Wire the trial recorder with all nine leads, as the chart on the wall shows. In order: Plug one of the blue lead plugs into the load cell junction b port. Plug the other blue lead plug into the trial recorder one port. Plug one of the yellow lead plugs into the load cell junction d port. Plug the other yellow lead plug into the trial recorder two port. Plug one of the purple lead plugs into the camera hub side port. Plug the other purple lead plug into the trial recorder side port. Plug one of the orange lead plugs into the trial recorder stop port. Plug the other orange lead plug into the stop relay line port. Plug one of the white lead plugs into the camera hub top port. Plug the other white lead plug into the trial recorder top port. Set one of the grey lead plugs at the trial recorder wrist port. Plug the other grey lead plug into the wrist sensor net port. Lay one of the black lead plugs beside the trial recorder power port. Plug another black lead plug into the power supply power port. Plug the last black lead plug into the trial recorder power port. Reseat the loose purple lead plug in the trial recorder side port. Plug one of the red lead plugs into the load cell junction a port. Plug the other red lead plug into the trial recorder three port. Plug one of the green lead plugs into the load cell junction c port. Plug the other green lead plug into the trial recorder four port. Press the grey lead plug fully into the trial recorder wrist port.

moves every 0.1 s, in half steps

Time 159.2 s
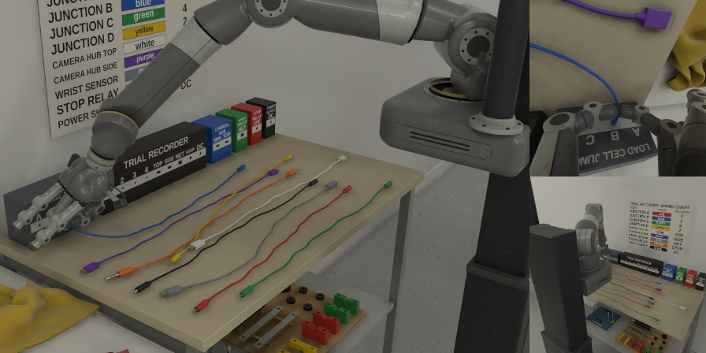C523 R396678589455589506448479417000t500488658i530615664m500510660r470616664e502552586

R479494518i500500499m500493497
R477494520t500504498i500499501m500492497r500499501
R477492522t500505498i500498502m500491496r500498502
hold
Rt500506497i500497502m500490495r500499501
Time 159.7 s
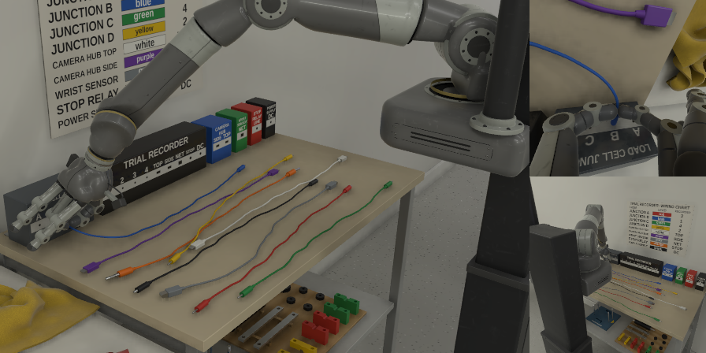C523 R395678589455589506448479417000t500487657i530615665m500510660r470616665e501553586

Ri500499501m500489495r500501499
Rt500507497i500499501r500502498
R476492521i500498501m500488494r500501499
R476492521i500500499m500487494r500498502
R474492522t500508496i500500499m500486493r500495503
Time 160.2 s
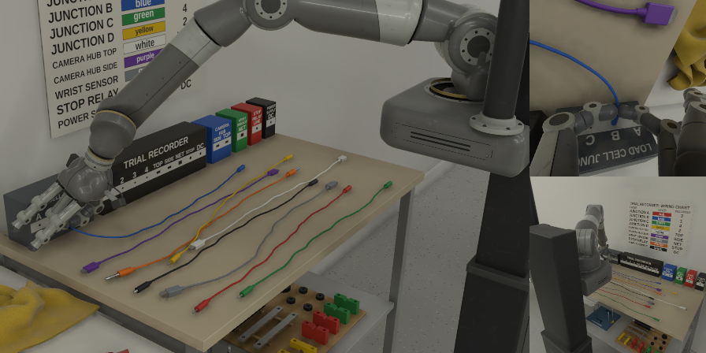C523 R395678589455589506448479417000t500487657i530612667m500509659r470616664e501553586

Ri500496502r500496503
hold
Rt500509496i500495504m500484492r500496502
Rt500510495i500496503r500497502
R474490522m500483491r500497502
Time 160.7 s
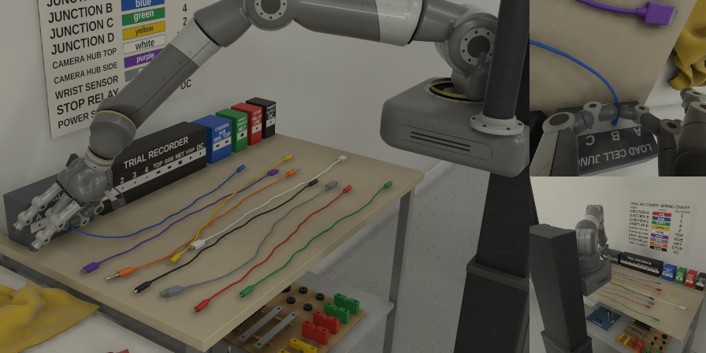C523 R395678589455589506448479417000t500487657i530608669m500509659r470609669e501554586

R473490524i500497502r500496502
R471490525t500511494i500497501m500482490r500497502
Ri500497501m500481489r500497502
Rt500512494i500497501r500496502
Ri500498501m500480489r500497501
hold
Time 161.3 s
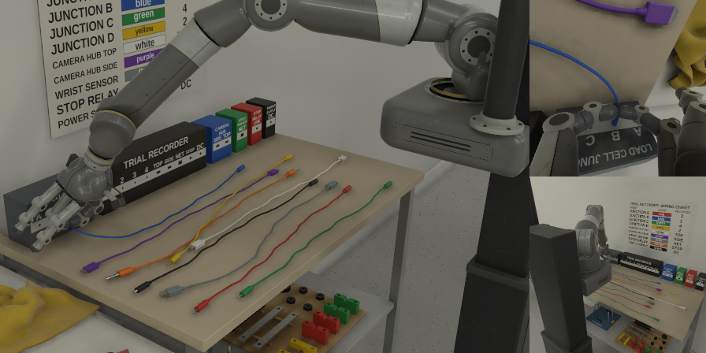C523 R395678590456589506448479417000t500488657i530602672m500509659r470603672e501554587

R480490517t500513493i500498502m500479488r500497501
R495492507i500497502m500478487
R503494500t500514492m500478486r500496502
R503496500
Rt500515490i500497501m500477484r500497502
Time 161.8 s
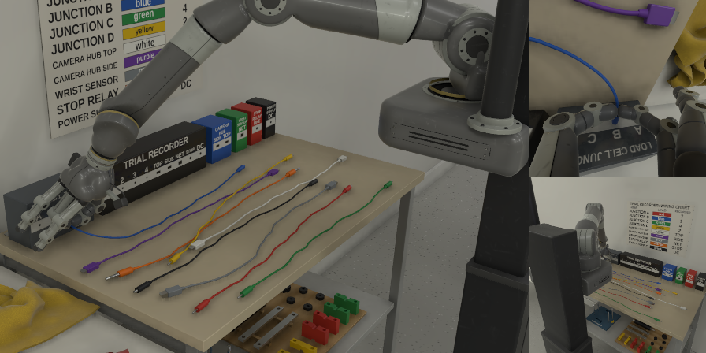C523 R396677590454589506448479417000t500488658i530599674m500509660r470599674e502551586

R499498498
Ri500497501m500476483r500497502
hold
hold
hold
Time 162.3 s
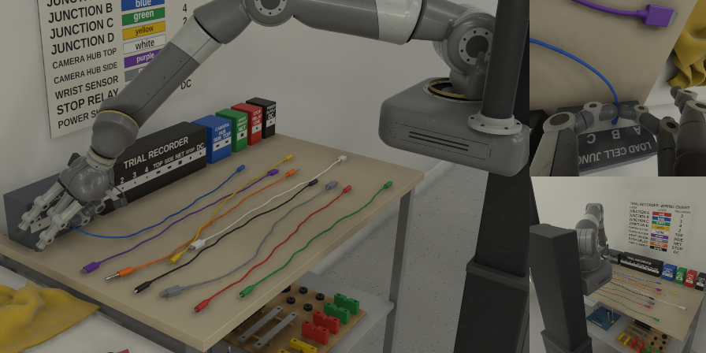C523 R396677589455589506448479417000t500488658i530596676m500508660r470596676e502551586

R497498503
R492498507
R489496509
R487496509
R484496512
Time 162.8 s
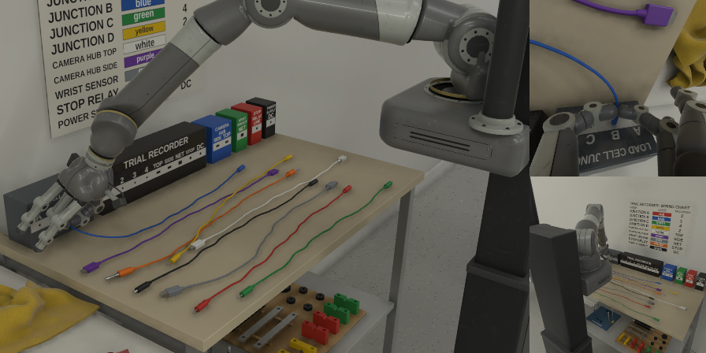C523 R395678589455589506448479417000t500488658i530596676m500509659r470595676e502552586

R481494514
R477494517t500513492m500479487
R476494521t500511493i500502499m500482489r500502499
Rt500509495i500504498m500485492r500505497
R476492521t500507497i500507497m500489495r500507496
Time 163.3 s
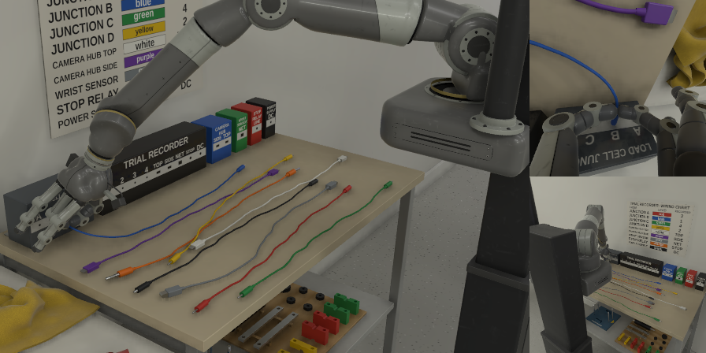C523 R395678589455589505448479417000t500487657i530598674m500509659r470598675e501553587

Rt500505498i500510495m500493497r500509495
Rt500504499i500511494m500494498r500510494
Rt500505498i500509495m500493497r500509495
R474492522i500506496m500492497r500507496
R473492524
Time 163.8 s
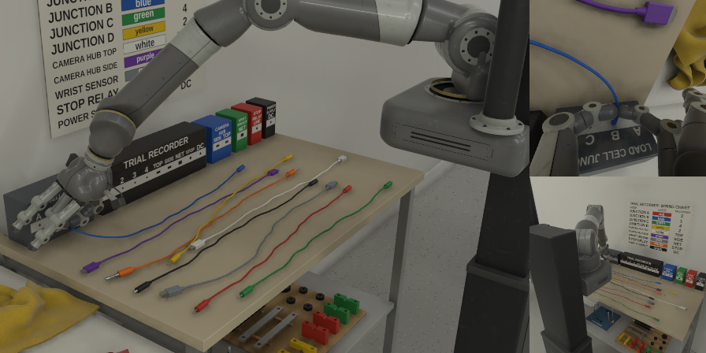C523 R395678589456589505448479417000t500487657i530611668m500509659r470611667e501554587

Rt500506498m500491496
hold
Rt500507497m500489495r500499500
Ri500499501r500498501
R476492521
R489492512t500508496i500497502m500487494r500498501
R503494503
R504496502t500509496i500497502m500486493r500498502
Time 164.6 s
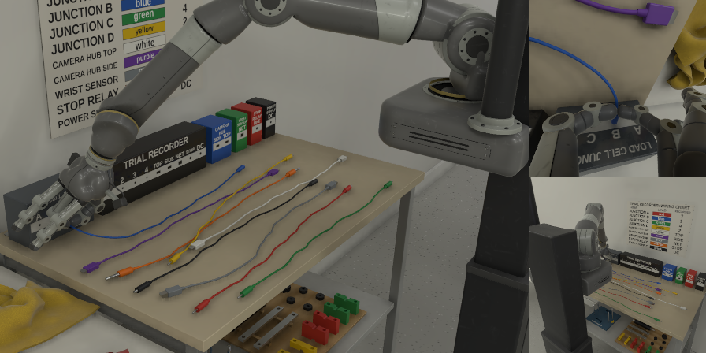C523 R396677590454589506448479417000t500487658i530609668m500508660r470609668e502551586

R501498502t500510495i500497502m500486492r500498502
R500498500t500510494m500485491r500497502
hold
Rt500511493i500497501m500483490r500498501
Ri500497502m500483489r500498501
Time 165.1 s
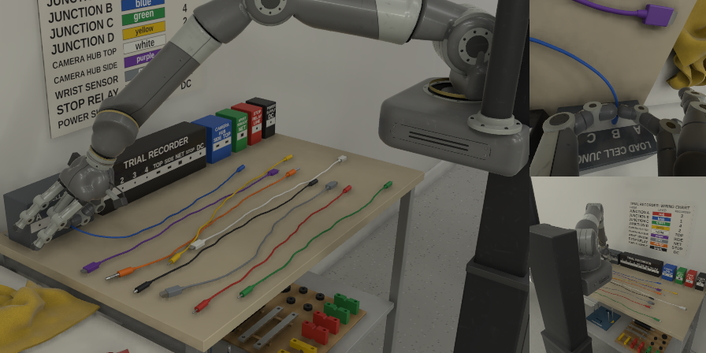C523 R396677589454589506448479417000t500487658i530605671m500508660r470606671e502551586

hold
R500500500t500513492i500498501m500481488r500497502
Ri500497501r500497502
Ri500497501m500480487r500497502
Rt500514491i500498501r500497501
R497500503i500498501m500479486
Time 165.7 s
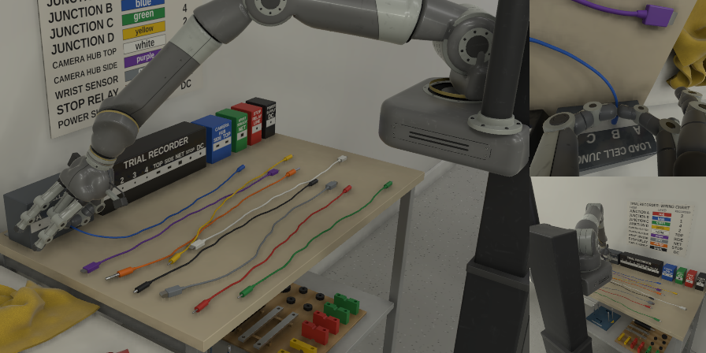C523 R396677589455589506448479417000t500487658i530601673m500508660r470601673e502551586

R494500505t500515490i500497502m500478485r500497501
R491498508
R488496510t500516490i500497502m500477484r500497501
R484496512
R481496514t500514492m500480487
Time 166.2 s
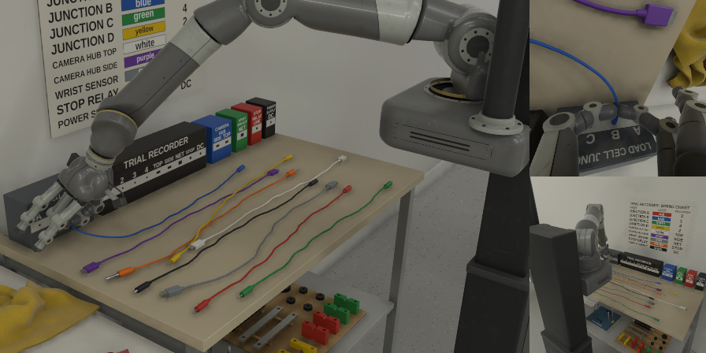C523 R395678589455589506448479417000t500487658i530598675m500508660r470597675e502552586

R480494517t500511493i500501499m500483490r500502500
R477494520t500509495i500504498m500487493r500505498
Rt500507496i500507496m500490495r500507497
R477494520t500505498i500509495m500494497r500508495
Rt500504498i500511494m500495498r500510494
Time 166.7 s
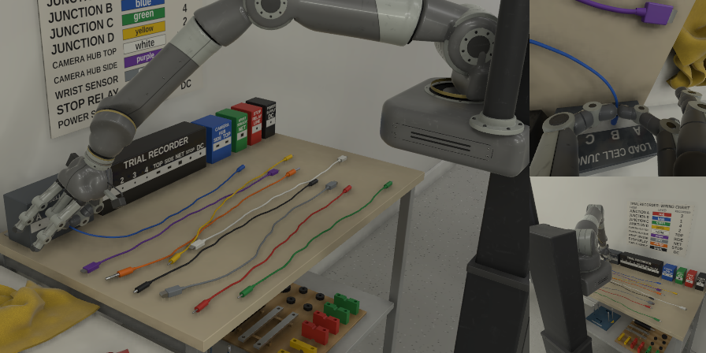C523 R395678589455589506448479417000t500487658i530602673m500509660r470602673e501553587

Ri500510494r500510494
hold
R479494515t500505498i500504497m500493497
R478494517
Rt500506498i500500499m500492497
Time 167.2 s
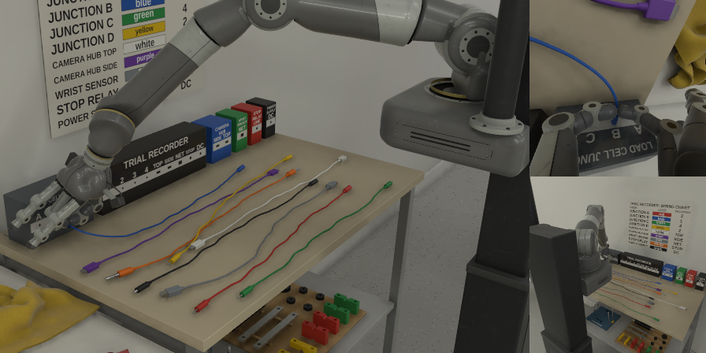C523 R394678590455589506448479417000t500487657i530614665m500509659r470614666e501554587

Rt500507497i500499501m500491496r500499500
hold
Rt500508497i500498502m500489495r500498501
R479494515
R491494508t500509496i500498501m500488494r500498502
R501496502
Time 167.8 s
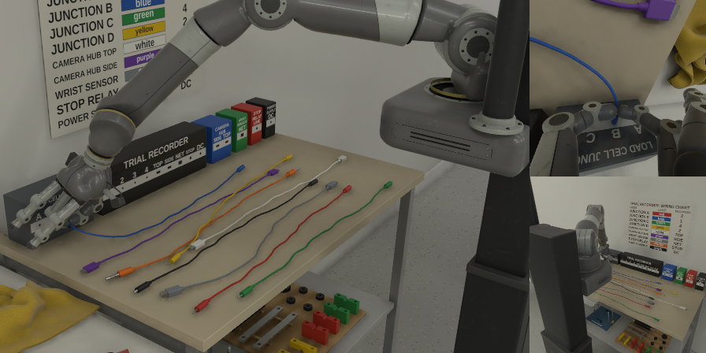C523 R394677590455589506448479417000t500487658i530611667m500509659r470611667e502553587

R503498500i500498501m500487493r500497502
R503498500t500510494i500497502m500486492r500497502
R500498500
R499500498i500496502m500484491r500497501
hold
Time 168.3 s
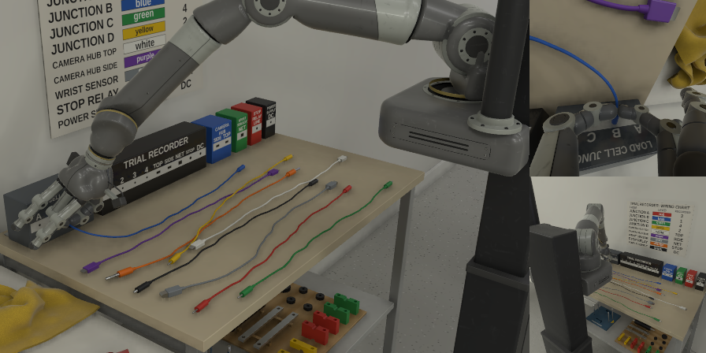C523 R395677590455589506448479417000t500487658i530608669m500509660r470608669e502552586

R500498500t500511493i500497502m500483490r500497501
hold
R500500500t500512492i500497502m500482488r500498502
hold
Rt500513492i500497501m500481488r500497502
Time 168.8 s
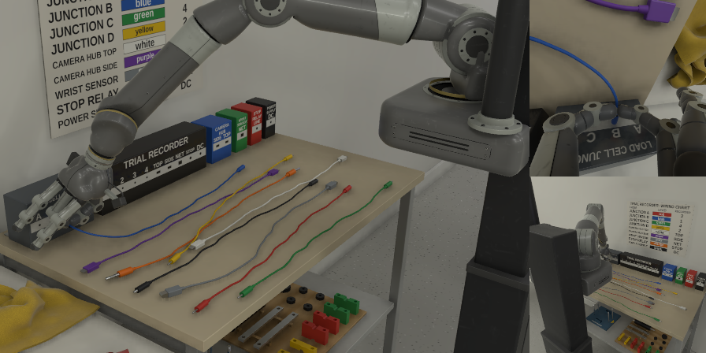C523 R395677590455589506448479417000t500487658i530603672m500508660r470604672e502552586

Ri500497501m500480487r500497502
R498500501t500514491m500479486r500497502
R497498503i500499501
Rt500509493i500506497m500486490r500504497
Rt500501497i500516490m500499496r500514491
Rt500494500i500519487m500508500r500516489
Rt500494500i500518487m500509501r500516489
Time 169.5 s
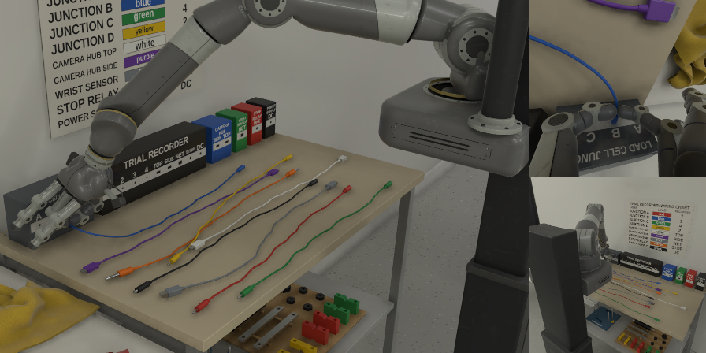C523 R395677590455589506448479417001t500486657i530614665m500510658r470612667e502552587

R498500501t500494501m500509502r500512490
Rt500495500m500504501
Rm500501500
Rt500499500
Rt500501500
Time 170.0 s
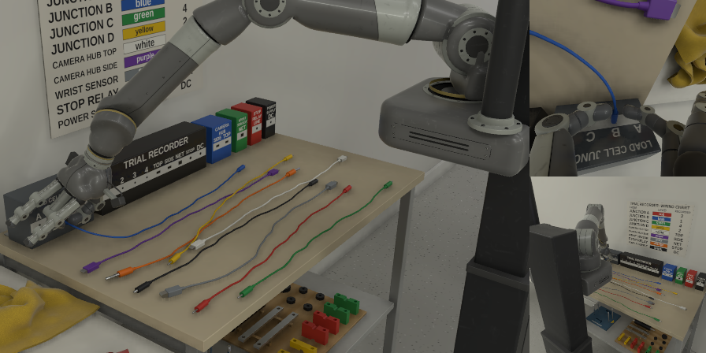C523 R394677590454589506448479417014t500480658i530625657m500517660r470624657e502552587

hold
hold
R509486498
R521474500t500496500m500504500
R541462517500494500500
R561464540500490500500
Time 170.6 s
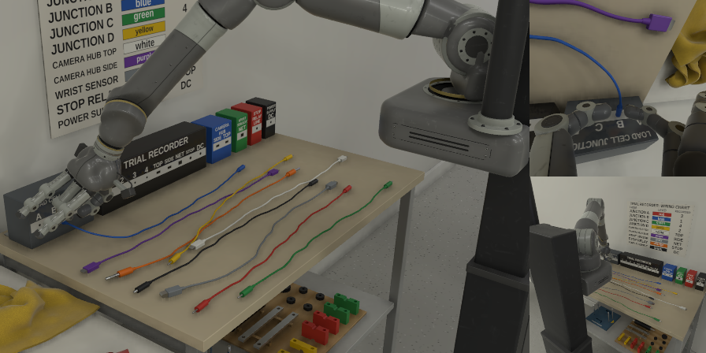C523 R399673591454589505450479416019t500478658i530625657m500520660r470624657e503544588

R571470563498486501500
R574482576499484498500
R572488583499484498500
R569492583497484500500
R570494584497486500500
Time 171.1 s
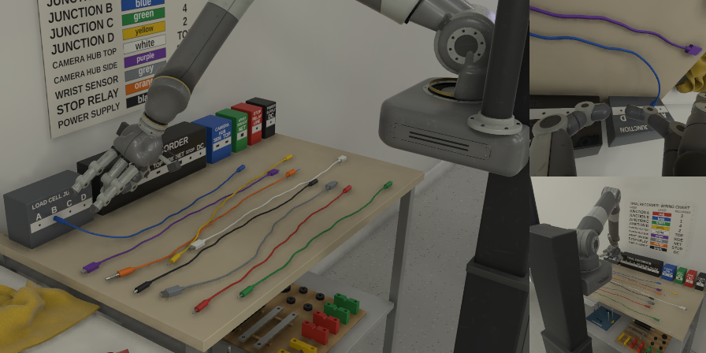C523 R420667614453588498463478410022t500476658i530625657m500521660r470624657e513529612

R569496586499486498500
R567498587499486498500
R567500587497486500500
R569500589497486500500
R567500590497486500500
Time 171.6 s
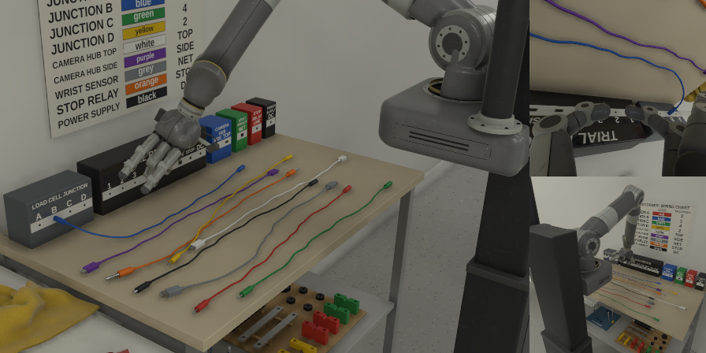C523 R437667635454588492474478406022t500476658i530625657m500521660r470624657e530528642

R566500588497486500500
R565502587498486501500
R565504587498486501500e593536583
R566506588497486500500
R565506587497488500500
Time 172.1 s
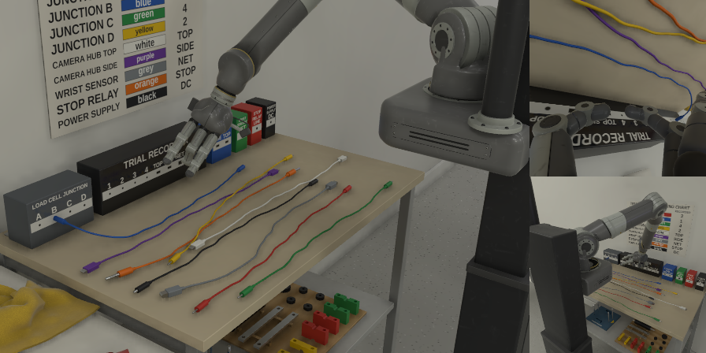C523 R457667661456588484489477403022t500476658i530625657m500521660r470624657e555536666

R565506587499488498500
R565508587500486500500
R565510587498486501500
R565512587497486500500
R562512587499486498500
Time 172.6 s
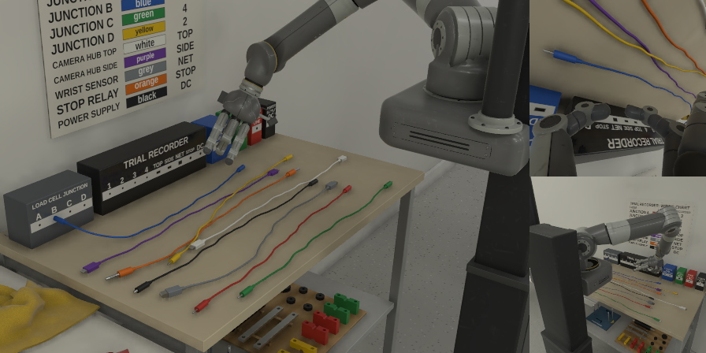C523 R474670685458588478501476403022t500476658i530625657m500521660r470624657e578549678

R558516582500488500500
R553520573500488500500
R540522553
R522520531500498500500
R509512513
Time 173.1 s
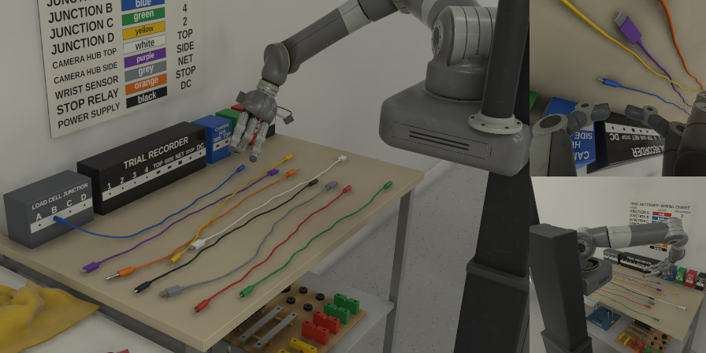C523 R485675700460588474509476403022t500476658i530625657m500521660r470624657e587559681

hold
hold
hold
hold
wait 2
R500514500
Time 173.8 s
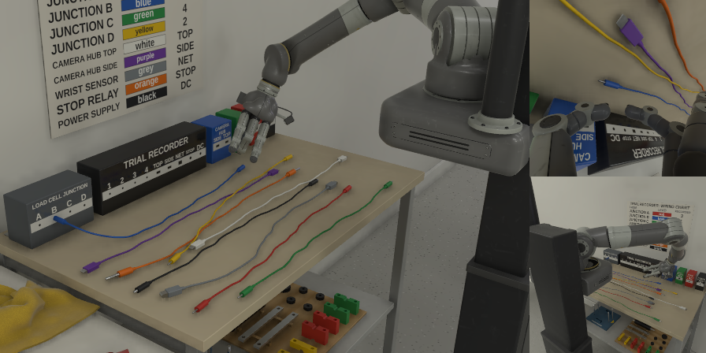C523 R485675700460588475508476403022t500476658i530625657m500521660r470624657e587559681

R500530500500498500500
R500542500
R500546500
R500536500
R502522499
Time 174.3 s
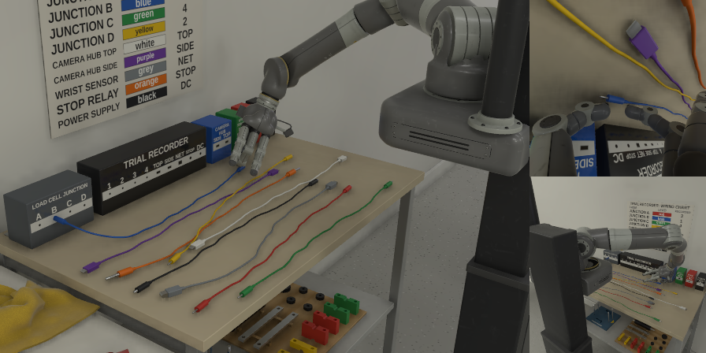C523 R485684700460588474509476403022t500476658i530625657m500521660r470624657e585567682

R507510499500494500500
R515504495500488500500
R518500493500484500500
R520500493500482500500
R520500493500480500500
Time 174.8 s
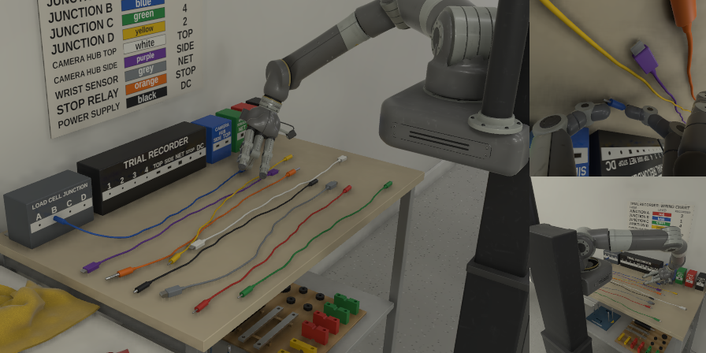C523 R489686699463588470520476405022t500476657i530625657m500521660r470624657e586569682

R522500492499480498500
R520500493499484498500
R515500495500486500500
R507500496
hold
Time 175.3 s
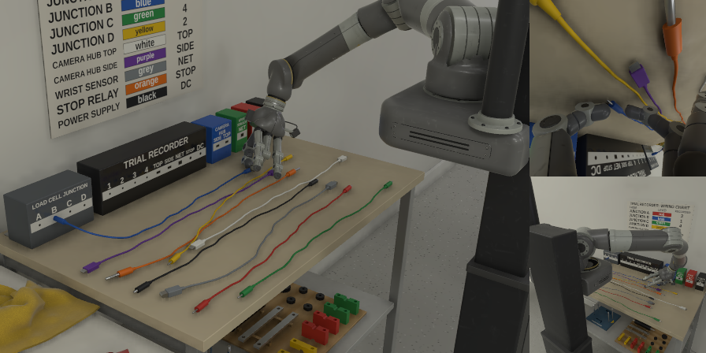C523 R493686697468588465533476409022t500476657i530625657m500521660r470624657e587569682

hold
R500486500
R500472500503498500500t500500501
R497458500511496504500
R496454498519494507500
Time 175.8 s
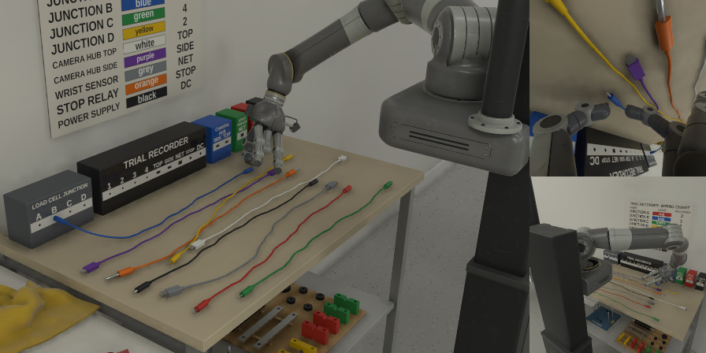C523 R493681697467589468535480409022t500476658i530625657m500521660r470624657e588564682

R496464498521494506500
R496480498515494505500
R497494500508498503500
hold
Rt500500499
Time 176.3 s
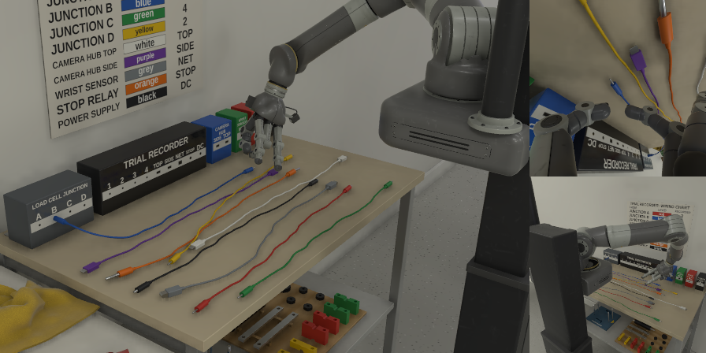C523 R492676697464591477539492408022t500476658i530625657m500521660r470624657e591555681

hold
hold
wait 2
R500514497500498500500
R500530494498496501500
R500544494498494501500
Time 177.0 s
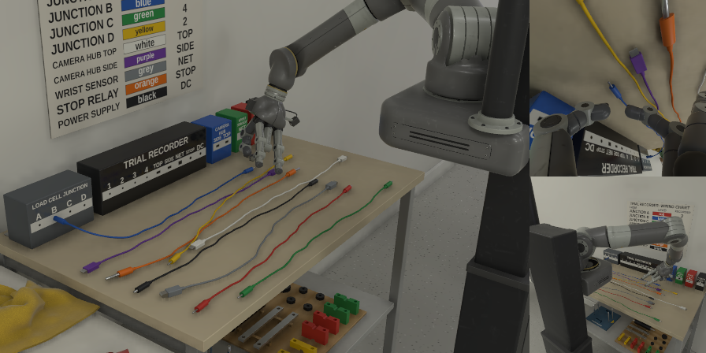C523 R492679696465590476540492409022t500476658i530625657m500521660r470624657e590558682

R500546497
R500538497
R499524498
R500510500
R500504500
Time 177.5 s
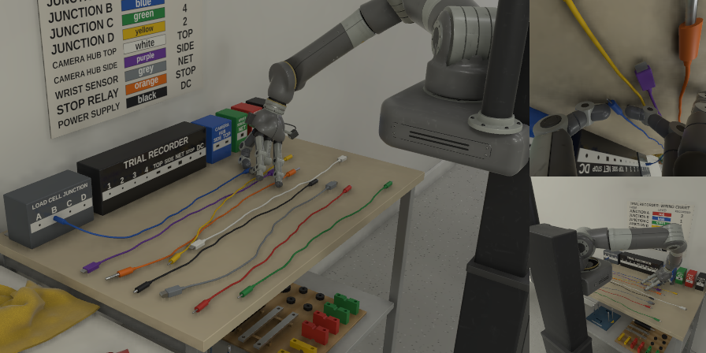C523 R492687696465590476542492409021t500477657i530625657m500521660r470624657e589565682

hold
Rt500504501m500495500
hold
R502500499500500500500t500504501m500495500
R500502497t500503501m500495500
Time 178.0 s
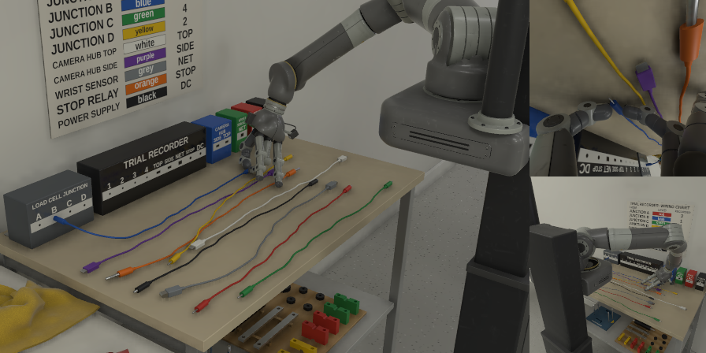C523 R492687696465590476542492409014t500480658i530625657m500517660r470624657e589565682

Rt500503500m500495500
Rt500503500m500495500
Rt500504500m500501500
Rt500500499m500497498
Rt500502498i500497503m500492495r500498502
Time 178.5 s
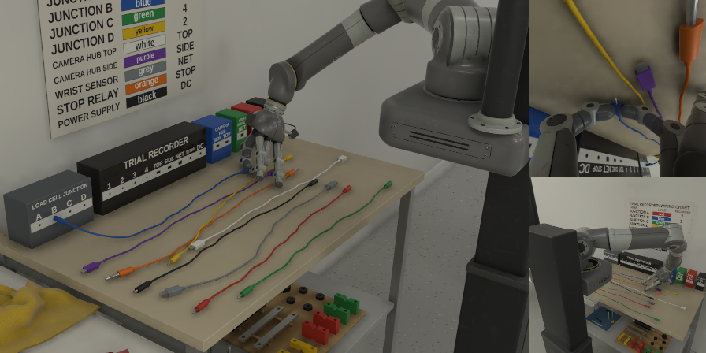C523 R492687696464590476542492409007t500484658i530625657m500514661r470624657e589565682

Rt500505496i500493506m500486492r500495504
R500500500t500507496i500491508m500487493r500492506
Rt500505498i500492506m500491496r500492506
Ri500492507r500492506
R498500501t500507497i500490508m500489494r500493505
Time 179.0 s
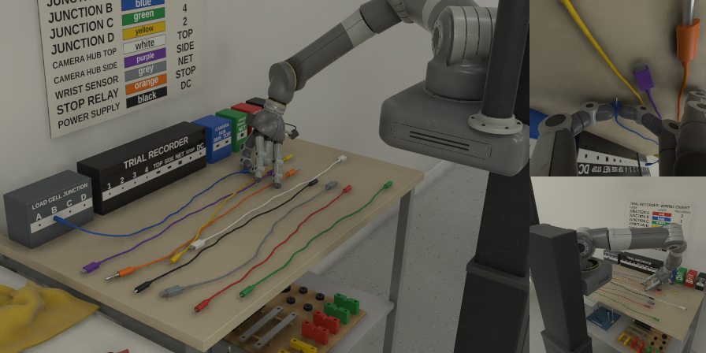C523 R493687696465590475542491409005t500483657i530618663m500511660r470615664e589565682

Rt500507496i500491507m500488493r500492505
Rt500508496i500491507m500487493r500492505
R498500501t500509495m500486492r500493504
R497496503i500491506r500494504
R498490504r500495503
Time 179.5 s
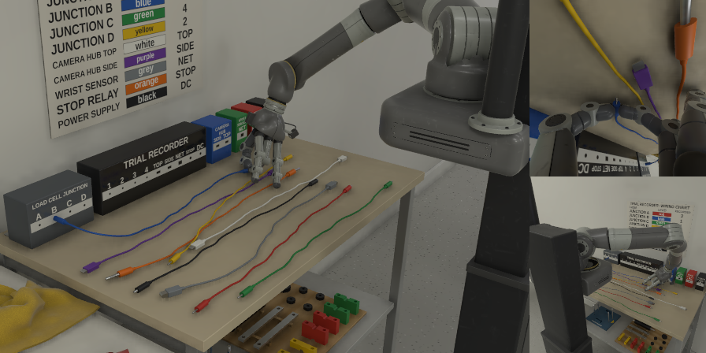C523 R492687696465590475542491410004t500483657i530615666m500511660r470604671e588564682

R500484503r500495503
R498478501i500492505r500494503
R498472501t500508496i500492505m500488493r500495503
R500472500t500505498i500493504m500492496r500495503
R500478500t500504498m500493497r500496502
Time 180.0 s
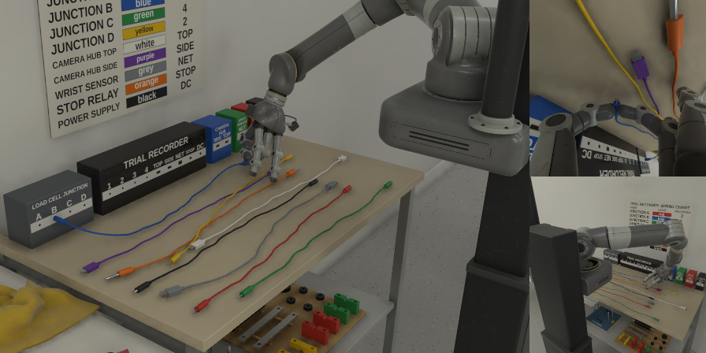C523 R492681696465590476541492409004t500483658i530603673m500511660r470597675e590559682

R500488500i500497501
R500496500i500497501
Ri500497501
Ri500496502
hold
R503496497
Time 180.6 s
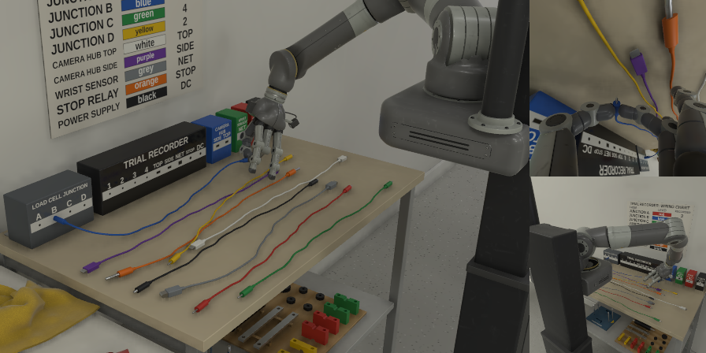C523 R492679696465590476542492409004t500483658i530596676m500511661r470594676e590558682

R506488492
R519482479
R535484461500502500500
R548492445500504500500e546466495
R555502439500504500500
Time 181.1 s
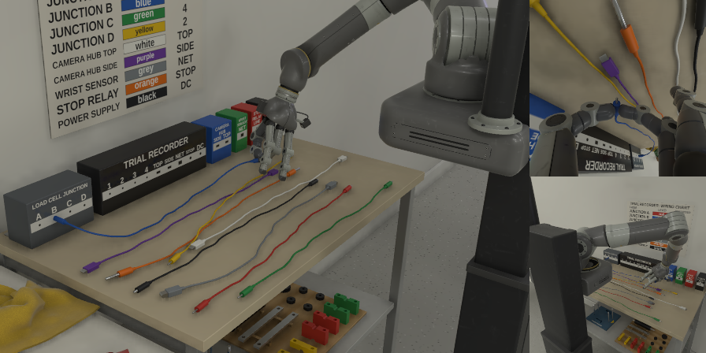C523 R501676686464590477540493408004t500483658i530595676m500511661r470594676e597551681

R554514437498504501500
R551524440497504500500i500499500m500492496
R543534449m500493496
R532540464500502500500
R520536477
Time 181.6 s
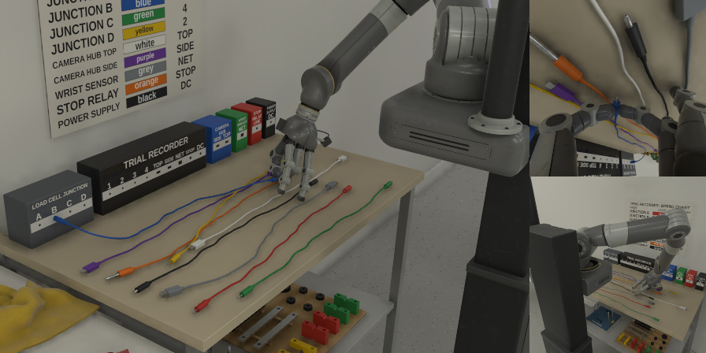C523 R512684673463590478537492407004t500483658i530597675m500511661r470594676e604548680

R508526491
R506524495t500505497m500492495
Rt500506497m500490494
R505518496t500505498i500499500m500491495r500503499
Rt500500499i500506497m500499497r500513493
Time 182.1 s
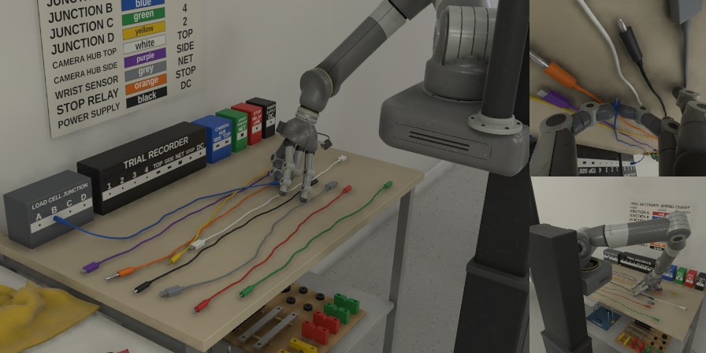C523 R513685673465590474536488408004t500483658i530598674m500511660r470595676e604551680

Rt500495500i500514493m500507499r500525485
Rt500493501i500522486m500510500r500521487
Rt500493500i500515490m500510501r500515490
Rt500496500i500511492r500509492
R500500503t500497500i500510491r500506495
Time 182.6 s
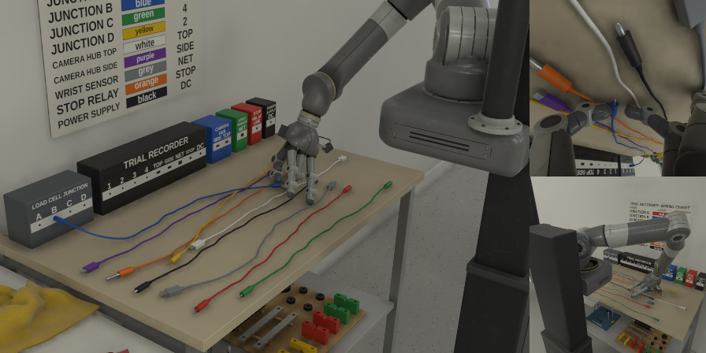C523 R514687672463590477537491407021t500477657i530621660m500521660r470622659e603550680

Ri500506495
Rt500498501i500502498
hold
hold
hold
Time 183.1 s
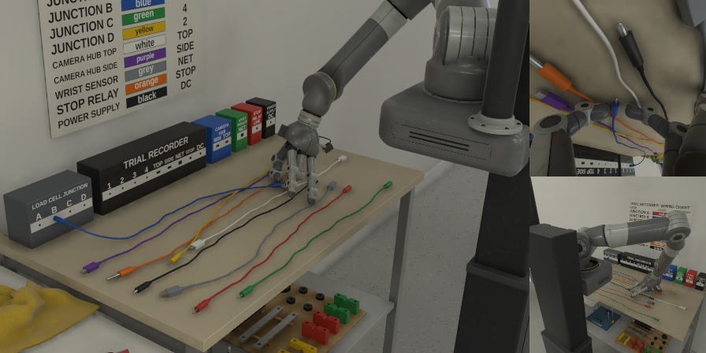C523 R513687673463590478537492407022t500476658i530625657m500522660r470625657e603550680

Rt500499501
R500494500
R500482500
R499472498500506500500t500501500m500499500
R499470498500524500500t500504498i500497503m500495498r500497503
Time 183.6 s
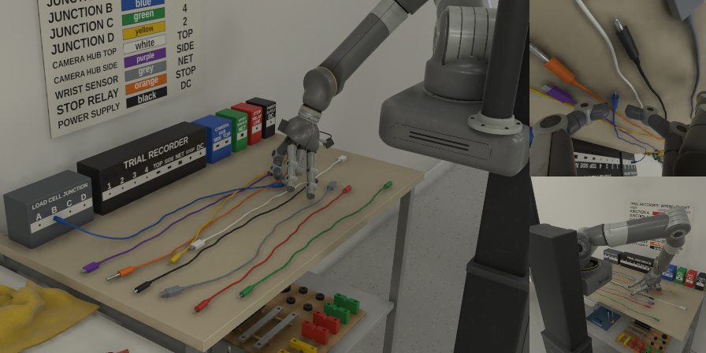C523 R513683673462590480533492406022t500476658i530625657m500521660r470625657e603547680

R496474498500538500500t500502499i500500501m500499500r500499500
R493482495500548500500t500501500
R495490494500552500500i500501499r500501499
R495492497502554499500r500503497
R494492500502554499500r500503497
